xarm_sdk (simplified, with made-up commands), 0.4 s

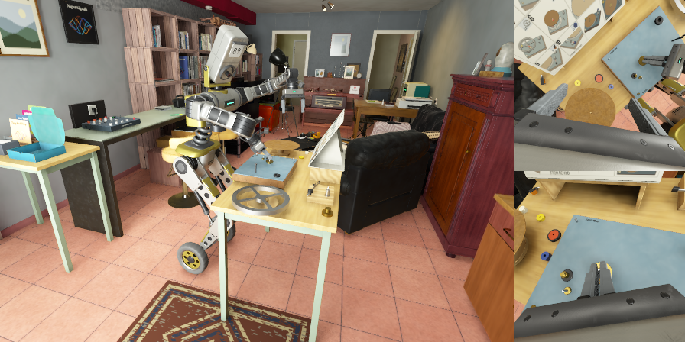R 334 38 86, 55 38 -74, 56 -83 0, 4. L 382 267 308, 17 -20 -97, -77 -64 0, 110. Base. Camera 837 -1321 581, -36 85 -37, 92 40 2
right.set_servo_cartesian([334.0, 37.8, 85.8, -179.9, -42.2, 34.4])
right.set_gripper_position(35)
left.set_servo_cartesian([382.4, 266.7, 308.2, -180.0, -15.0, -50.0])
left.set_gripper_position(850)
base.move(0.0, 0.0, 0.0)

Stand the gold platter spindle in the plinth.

right.set_servo_cartesian([334.0, 37.8, 85.1, -179.9, -42.2, 34.3])
right.set_gripper_position(135)
left.set_servo_cartesian([382.5, 266.6, 303.3, -180.0, -14.5, -49.0])
left.set_gripper_position(541)
